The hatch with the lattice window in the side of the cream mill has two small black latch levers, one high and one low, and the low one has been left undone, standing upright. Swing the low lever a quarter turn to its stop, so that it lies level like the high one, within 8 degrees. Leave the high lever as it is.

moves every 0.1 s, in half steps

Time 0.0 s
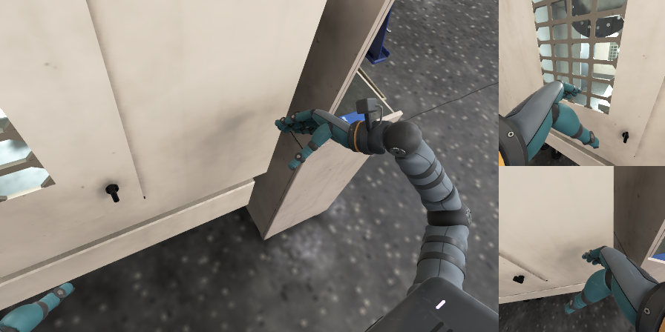C557 R541638353425564481487513598096t515488623i521606624m504606625r487607622l472604602e629649320 L444614277492564576588541475096t515512623i521394624m504394625r487393622l472396602e448646197

R501500498 L503500497
Rt507504501i500503499m500501500
Rt537527501i501509496m500509499r500504499
Rt558557487i503525486m500522495r499513495l497504497
Rt552583467i505531479m500539482r497528485l494509493
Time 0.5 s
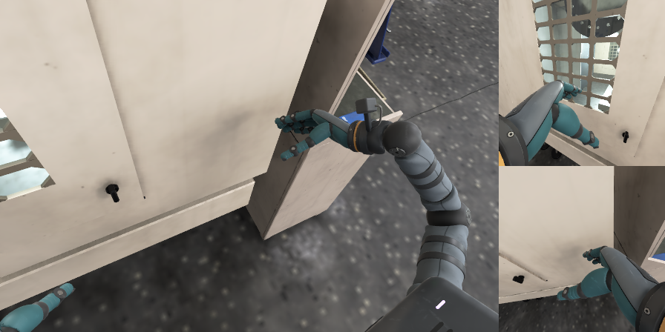C557 R541638353425564481487513598090t550510624i522614621m504616624r487611620l471605602e628649320 L444614277492564576588541475096t515512623i521394624m504394625r487393622l472396602e448646197

Rt513589453i505531475m500536479r495531480l490516486
Rt487564463l491516485
Ri501503496m501508493r498509492l494508492
Rt487510496i498496505m501499501r500503497l497503497
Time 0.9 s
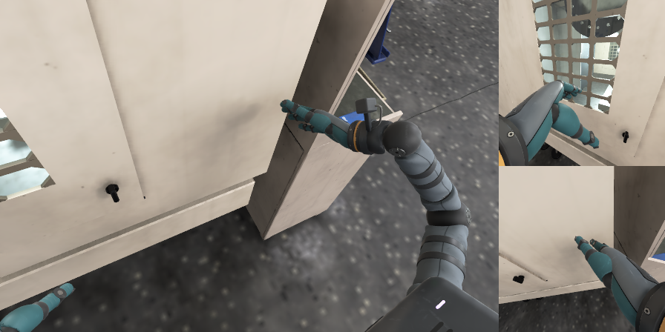C557 R541638353425564481487513598034t564598577i527643598m504651604r483641601l462618591e628649320 L444614277492564576588541475096t515512623i521394624m504394625r487393622l472396602e448646197

Rt494494506i493473522m500476516r500490508l499499500
Rt492479511i491442527m499423516r502451520l502477512
Rt482465511i493420520m501403484r506410500l510437506
Rt471456500i497437507m502421457r507412462l515424477
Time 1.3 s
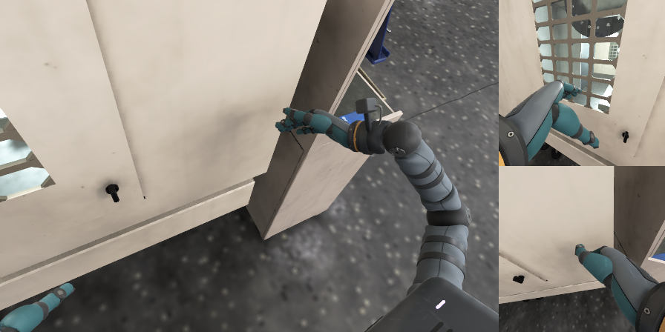C557 R541638353425564481487513598000t551583588i517586629m503579621r485593620l465592605e628649320 L444614277492564576588541475096t515512623i521394624m504394625r487393622l472396602e448646197

Rt472462495r505447447l512447456
Rt480478494i500490498m501491481
Rt490490495i500493498m500498493l503499483
Rt497498497m500499495r500500496l501500495
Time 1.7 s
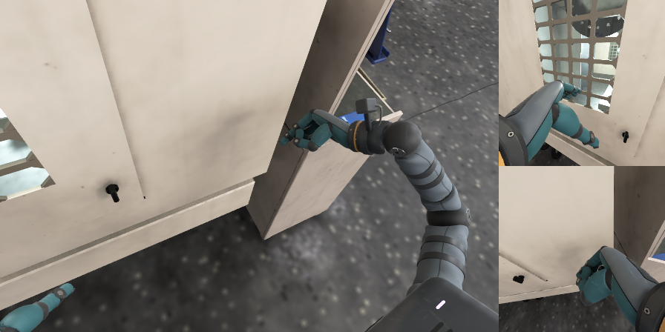C557 R541638353425564481487513598000t523547583i517552626m506544579r490540568l477539561e629649320 L444614277492564576588541475096t515512623i521394624m504394625r487393622l472396602e448646197

R489504491506500499500t498498499i500497499
R469510485511502499500t498498499i500498499
R443518472517502498500
R421522461521502499500
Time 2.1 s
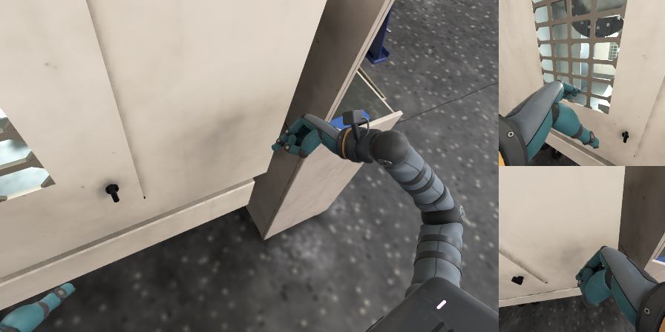C557 R534641350426566487488506599000t521544581i517546624m506543575r490540566l478539560e625650321 L445614277492564576588541475096t515512623i521394624m504394625r487393622l472396602e448646197

R410524455524502499500
R407526453524502499500
R408526451524502499500i500502501
R410526452524502499500
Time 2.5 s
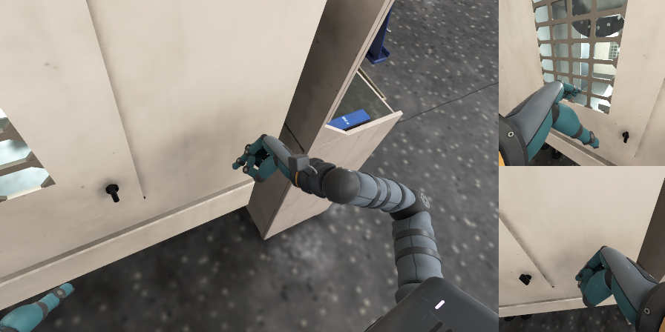C557 R513647341427568500489488599000t521544580i518546624m506543575r490540566l478539560e608653327 L444615277492564576588541475096t515512623i521394624m504394625r487393622l472396602e448646197

R411524454524502499500
R411526454523504501500
R413526458521504499500
R418526461521502499500e417482494
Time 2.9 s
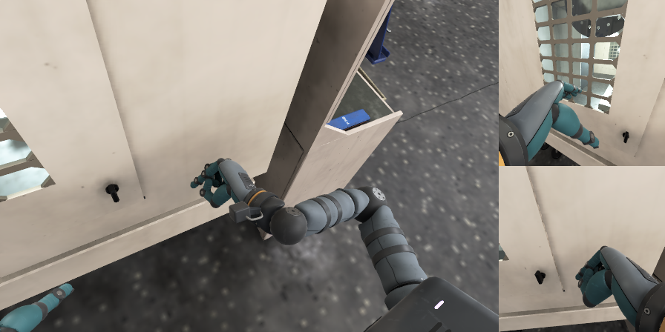C557 R493653332427567513491472595000t521544580i518547624m506543575r490540566l478539560e586656328 L444615277492564576588541475096t515512623i521394624m504394625r487393622l472396602e448646197

R421526464521502499500e430426500
R418528467521502499500e421392492
R418532474523502498500e411400474
R425536485523502498500e414422460
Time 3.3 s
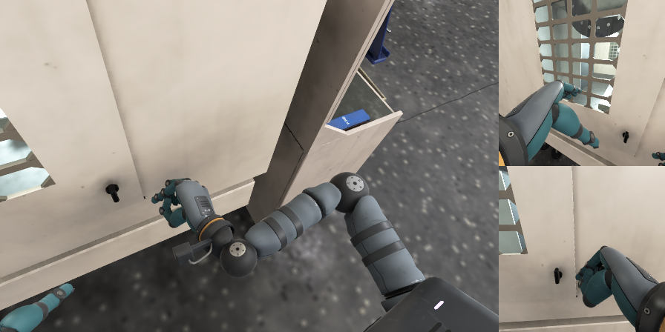C557 R474659325428565525492456589000t521544580i518547624m506543575r490540566l478539560e568637325 L444614277492564576588541475096t515512623i521394624m504394625r487393622l472396602e448646197

R437534498521502499500e423448455
R460526508517502498500e447470464
R480516512511502499500e468482476
R494508508
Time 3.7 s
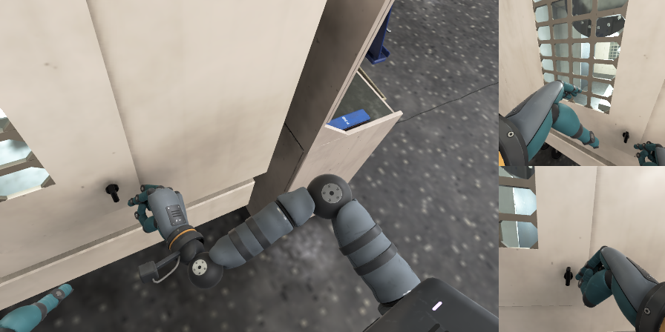C557 R463665326429561535492444583000t521544580i518547624m506543575r490540566l478539560e556629317 L444615277492564576588541475096t515512623i521394624m504394625r487393622l472396602e448646197

hold
hold
hold
hold
hold
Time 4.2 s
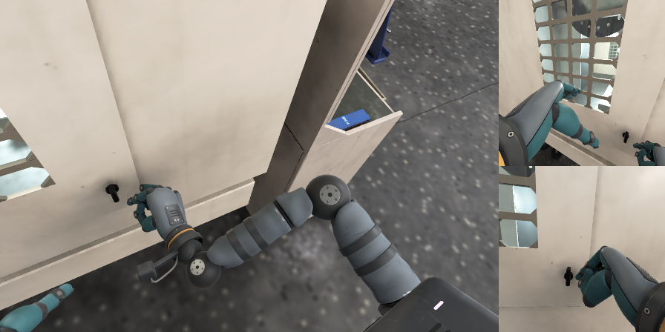C557 R463665327429561535492444583000t521544580i518547624m506543575r490540566l478539560e555629317 L444615277492564576588541475096t515512623i521394624m504394625r487393622l472396602e448646197

R505498497
R507498498
hold
hold
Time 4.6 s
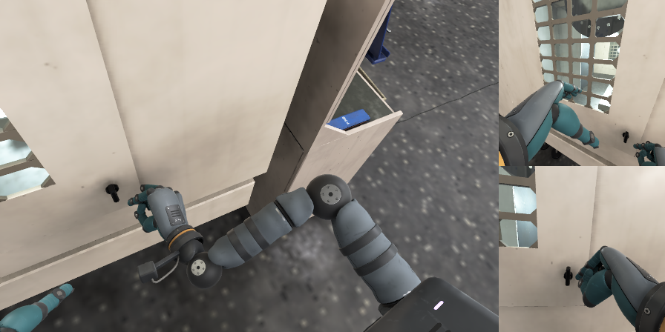C557 R463665326429561535492444583000t521544580i518547624m506543575r490540566l478539560e556628317 L444615277492564576588541475096t515512623i521394624m504394625r487393622l472396602e448646197

R497504510
R489508522e494500495
R484510529e492500494 L503498500
R482508529e488506493
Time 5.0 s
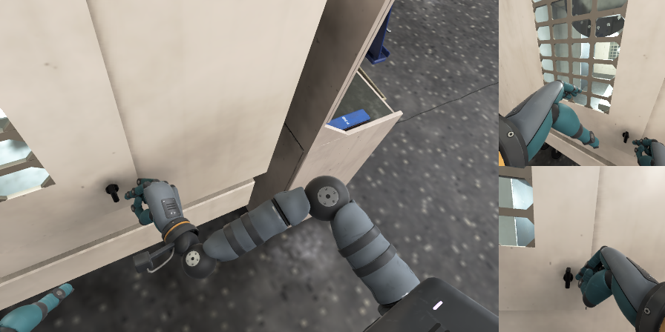C557 R460667332429562535492444583000t521544580i518547624m506543575r490540566l478539560e555629316 L444614277492564576588541475096t515512623i521394624m504394625r487393622l472396602e448646197

R480506525
R481504520
R479502506
R478498495
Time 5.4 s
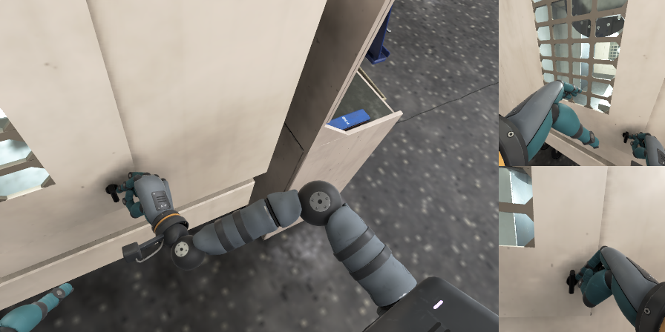C557 R454668335429562535492444583000t521544580i518547624m506543575r490540566l478539560e552631315 L444614277492564576588541475096t515512623i521394624m504394625r487393622l472396602e448646197

R477498487
R472500480e478520482
R463504475i500502500
R459510471
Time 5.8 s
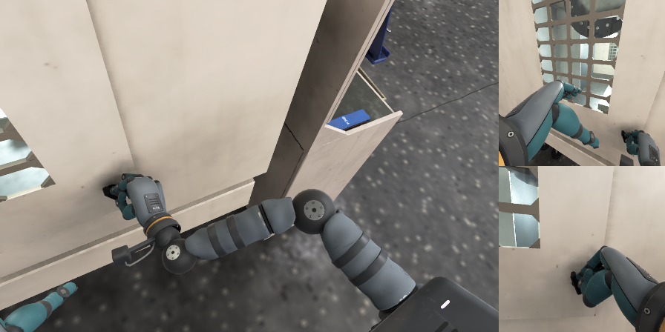C557 R451668333430561536494444583000t521544580i517548624m506543575r490540566l478539560e548633311 L445614277492564576588541475096t515512623i521394624m504394625r487393622l472396602e448646197

R462520474i500501500
R469526478i499502501
R481530482e480516481
R492534488e487512487 L503500500
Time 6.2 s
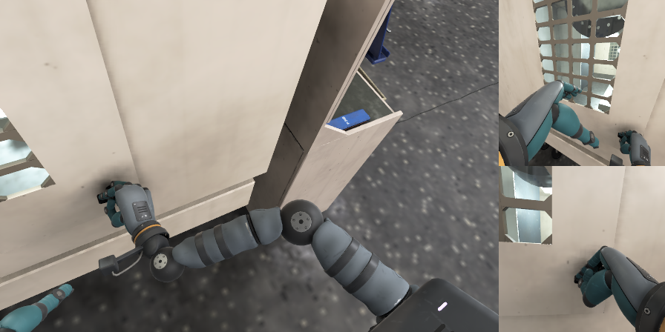C557 R446671330429561536493443582000t521544580i517552626m506543575r490540566l478539560e543636307 L444614276492564576588541475096t515512623i521394624m504394625r487393622l472396602e448646197

R496534492i500498499e492512491
R498532496e494512492
R501530498i501494498 L502500501
Ri501493498 L500500503
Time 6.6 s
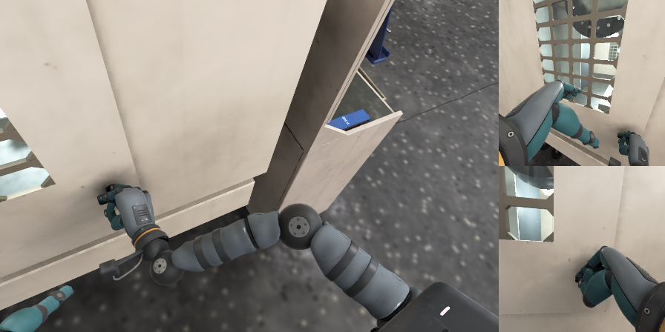C557 R446672330428559537494442581000t521544580i517553626m506543575r490540566l478539560e542636306 L444614276492564576588541475096t515512623i521394624m504394625r487393622l472396602e448646197

R500528500i501492497
Ri501491497
R498526499i501490497
R500516497i501490497
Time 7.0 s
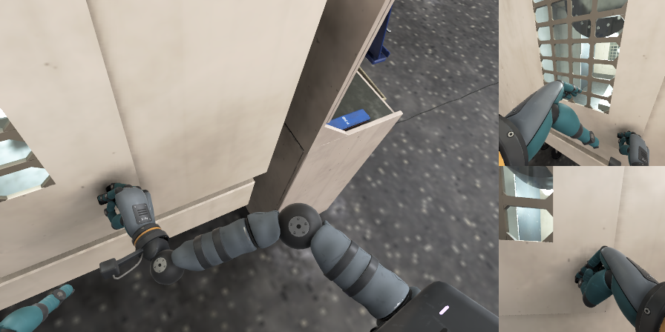C557 R446672330428559537494442581000t521544580i517552626m506543575r490540566l478539560e543636306 L444614276492564576588541475096t515512623i521394624m504394625r487393622l472396602e448646197

R501500496i501490496e506500505
R508482491e511496512
R517468483i501490496e516490515
R537458468i500497499e522482521
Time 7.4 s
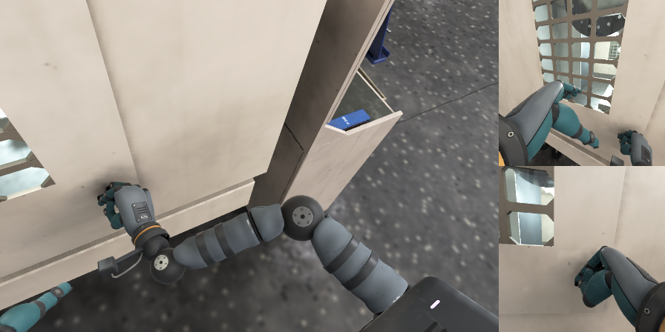C557 R447668328429562535492444583000t521544580i518542622m506543575r490540566l478539560e545635309 L443615277492564576588541475096t515512623i521394624m504394625r487393622l472396602e448646196

R552458455i499504502e525484523
R560460446i499506502e526486521
R561462444i499505502e523492519
R556464447e515494513
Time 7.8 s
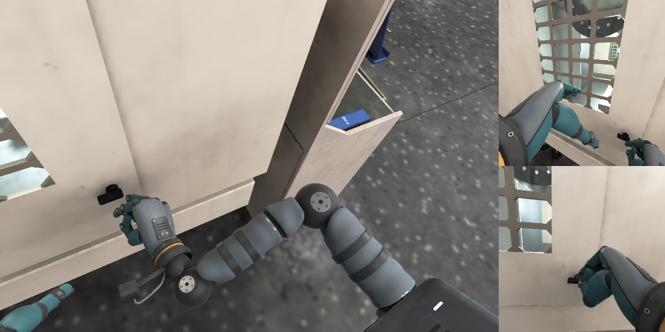C557 R460659316429561535492444583000t521544580i517548624m506543575r490540566l478539560e551631314 L444614277492564576588541475096t515512623i521394624m504394625r487393622l472396602e448645196

R548470454i500500501e511498509
R538478466i500499500e506500505
R525486479
R513492490
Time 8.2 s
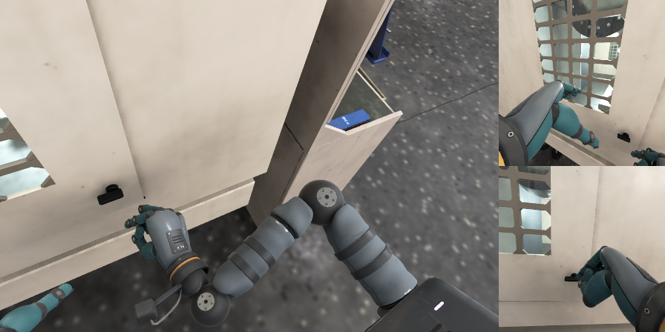C557 R466655310429561535492444583000t521544580i517547624m506543575r490540566l478539560e553630315 L444614277492564576588541475096t515512623i521394624m504394625r487393622l472396602e448646197

hold
R504500498
hold
Ri500501500
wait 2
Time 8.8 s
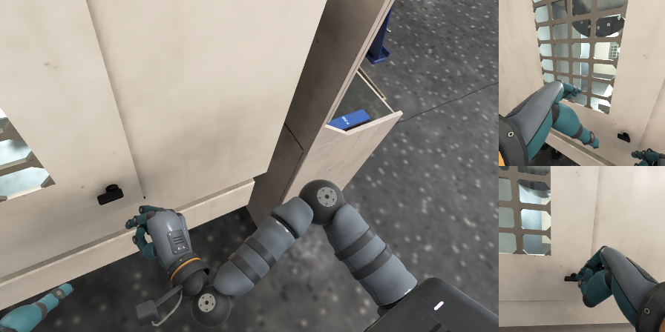C557 R466655310429561535493444583000t521544580i517548624m506543575r490540566l478539560e553630315 L444615277492564576588541475096t515512623i521394624m504394625r487393622l472396602e448646197

hold
hold
hold
hold
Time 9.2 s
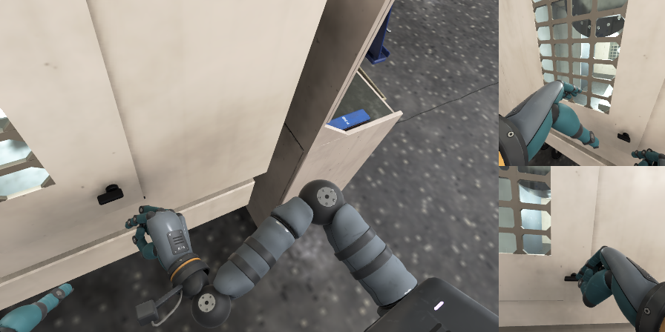C557 R466655310429561535492444583000t521544580i517548624m506543575r490540566l478539560e553630315 L444615277492564576588541475096t515512623i521394624m504394625r487393622l472396602e448646197

hold
hold
hold
hold
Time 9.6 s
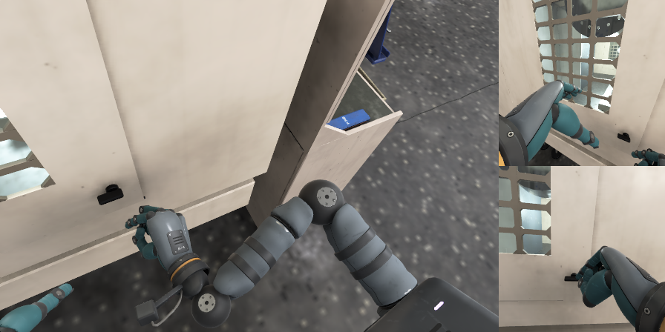C557 R466655310429561535492444583000t521544580i517548624m506543575r490540566l478539560e553630315 L444615277492564576588541475096t515512623i521394624m504394625r487393622l472396602e448646197

done
